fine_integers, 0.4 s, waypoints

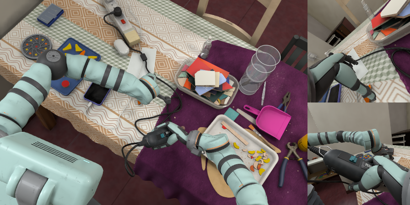R 446 -23 148, -75 49 -43, 50 86 11, 13, tips 11 14 106, 21 47 104, 5 33 91. L 623 126 43, 1 0 -100, -84 -54 0, 58, tips 13 10 104, 13 -87 105, 5 -36 62. Base. Camera 126 -202 1155, 38 23 -90, 63 -77 7
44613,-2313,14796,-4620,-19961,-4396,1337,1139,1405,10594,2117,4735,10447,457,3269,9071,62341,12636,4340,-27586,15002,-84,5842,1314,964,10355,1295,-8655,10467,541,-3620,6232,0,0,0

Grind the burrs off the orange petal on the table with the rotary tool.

44624,-2327,14894,-4636,-20002,-4377,26,1489,2860,10510,1690,3319,9882,510,2943,8704,61950,12778,4278,-26020,17572,-44,3538,1275,-713,10472,1260,-7091,10546,535,-3600,6203,-4,-11,0
